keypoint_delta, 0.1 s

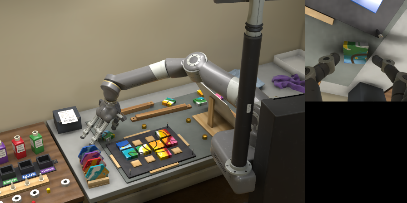R -228 1308 1862, -15 98 14, -67 0 -74, 68, tips 0 -47 176, 30 124 157, 0 45 178, -30 125 157. Base. Camera 1363, 0 52 85, 100 1 0

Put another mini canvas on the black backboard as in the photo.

R498515502497500497503501503t500500500m500500500
